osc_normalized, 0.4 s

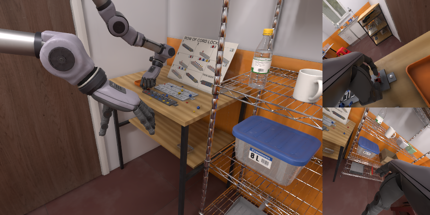R 167 -271 986, 0 0 -100, 100 0 0, 96, tips 15 -12 123, 26 105 124, 5 106 125, -16 106 122, -40 102 103. L 349 379 819, 0 1 -100, 83 56 0, 7, tips 15 -30 109, 22 -62 110, 5 -43 74, -11 -40 65, -27 -38 59. Base. Camera 144 -726 1273, 22 86 -45, 97 -25 -1

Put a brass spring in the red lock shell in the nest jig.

[0.000, 0.000, 0.000, 0.000, 0.000, 0.000, -1.00, 0.000, 0.000, 0.000, 0.000, 0.000, 0.000, 0.000, 0.000, 0.000, 0.000, 0.000, 0.000, 0.000, 0.000, 0.000, -0.002, 0.000, 0.101, 0.000, 0.000, 0.000, 0.85, 0.000, 0.000, 0.000, 0.000, 0.000, 0.000, 0.000, 0.000, 0.000, 0.000, 0.000, 0.000, 0.000, 0.000, 0.000, 0.000, 0.000, 0.000]
